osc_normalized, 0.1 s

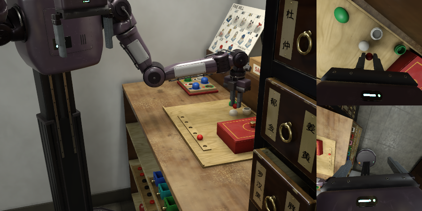R 523 -125 1341, 0 0 -100, 0 -100 0, 110. L 367 630 932, 0 -1 -100, 100 6 0, 23. Base. Camera 1257 -474 1521, -73 56 -39, 61 79 -4

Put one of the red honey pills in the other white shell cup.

[0.000, 0.000, 0.000, 0.000, 0.000, 0.000, -1.00, 0.017, 0.071, 0.006, 0.002, -0.002, -0.107, 0.61, 0.000, 0.000, 0.000]
